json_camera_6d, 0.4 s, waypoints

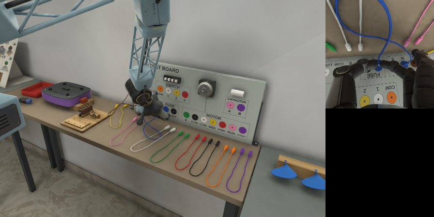R -27 32 1123, 23 37 90, -85 -37 37, 4, tips 0 -17 159, 30 94 176, 0 10 161, -30 95 176. Camera 601, 2 -89 -45
{"arm": {"position": [-0.027, 0.032, 1.123], "rotation": [-0.467, 0.854, -0.229, -0.853, -0.367, 0.370], "gripper": 0.004, "thumb": [0.000, -0.017, 0.159], "index": [0.030, 0.094, 0.176], "middle": [0.000, 0.010, 0.161], "ring": [-0.030, 0.095, 0.176]}}

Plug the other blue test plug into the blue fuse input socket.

{"arm": {"position": [-0.013, 0.021, 1.145], "rotation": [-0.462, 0.857, -0.230, -0.852, -0.357, 0.382], "gripper": 0.000, "thumb": [0.000, 0.002, 0.146], "index": [0.030, 0.093, 0.177], "middle": [0.000, -0.019, 0.140], "ring": [-0.030, 0.093, 0.177]}}
